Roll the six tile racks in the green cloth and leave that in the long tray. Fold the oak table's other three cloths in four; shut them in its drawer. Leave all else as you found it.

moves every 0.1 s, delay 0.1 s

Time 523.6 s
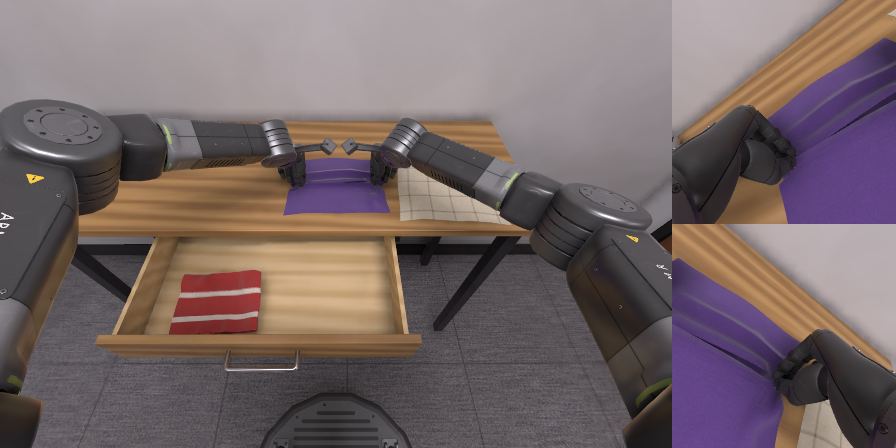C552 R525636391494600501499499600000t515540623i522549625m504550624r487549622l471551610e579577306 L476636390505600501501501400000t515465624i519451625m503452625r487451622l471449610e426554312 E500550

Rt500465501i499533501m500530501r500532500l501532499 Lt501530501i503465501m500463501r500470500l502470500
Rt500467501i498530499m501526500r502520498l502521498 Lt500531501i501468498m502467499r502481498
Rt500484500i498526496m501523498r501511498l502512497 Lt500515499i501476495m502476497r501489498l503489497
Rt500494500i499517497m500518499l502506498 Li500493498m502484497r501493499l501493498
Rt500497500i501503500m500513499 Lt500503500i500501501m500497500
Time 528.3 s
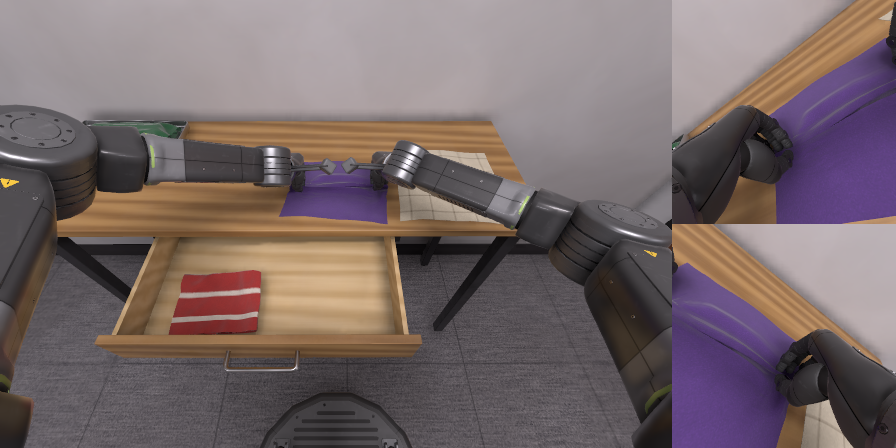C552 R525637385495599512499488599006t516544621i521561624m504569624r487563622l472564609e587581302 L476637383505599512502512401004t516458621i521441624m504436624r488439622l472438609e419554310 E500550

R500504489 L500504488r500501500l500501500
R500504490t499491503r500499500l500499500 L499504488r500502500l500502500
R500504489 L499504488t499507502
R500504489i500501501 L499504488499501500500
R500504489 L500504488t499508502
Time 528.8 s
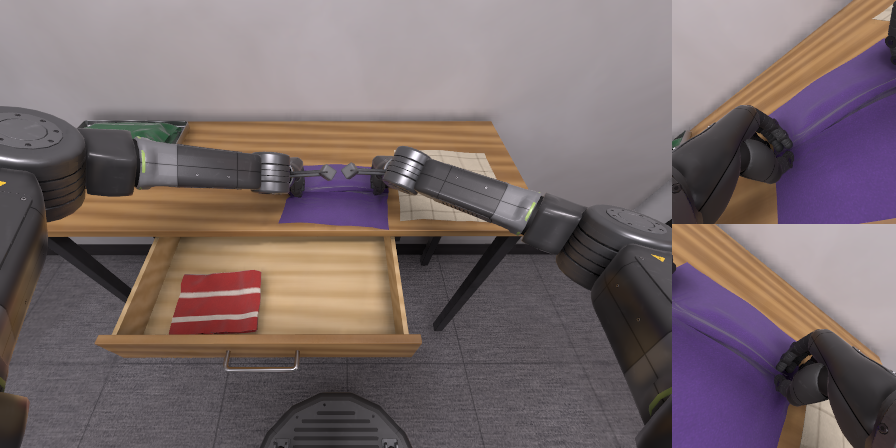C552 R525637381495599512499488599008t516543622i521562625m504569625r487562622l472563609e589582300 L476637379505599512501512401006t516458621i521439625m504435625r488442621l472440609e416554309 E500550

R500503491 L500504489
Rr500499500
Rl500499500
hold
hold
R500502498 L499502498t499508503i500499500
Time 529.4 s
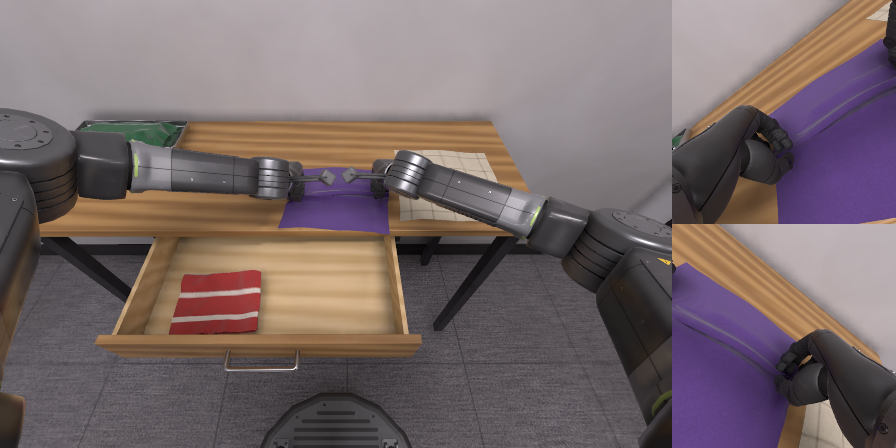C552 R525637378495599512499488599008t516542622i521563626m504569625r487561622l472562609e590582300 L476637376506599512501512401007t516459621i521439625m504436625r488442621l472440609e415554308 E500550

R500499497 L499499497
R501496497 L500496497
R500493497 L500493497
R500491497i500499500 L500491497
R499490496t500489501i500505500m500499500r500508500l500508500 L500490497t500505500i500497500r500493500l500493500
